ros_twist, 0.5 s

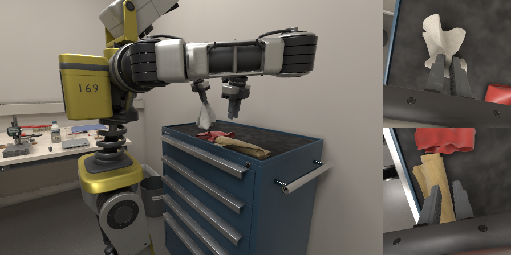R 432 -115 516, 8 18 -98, 99 4 9, 18. L 551 223 548, 37 2 -93, 4 -100 0, 10. Base. Camera -117 -626 614, 55 81 -20, 83 -56 0

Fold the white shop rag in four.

right_twist: {linear: {x: 0.000, y: 0.000, z: 0.000}, angular: {x: 0.00, y: 0.00, z: 0.00}}
right_gripper: {position: 0.018}
left_twist: {linear: {x: -0.068, y: -0.005, z: -0.070}, angular: {x: 0.00, y: 0.00, z: 0.00}}
left_gripper: {position: 0.007}
cmd_vel: {linear: {x: 0.000, y: 0.000}, angular: {z: 0.000}}
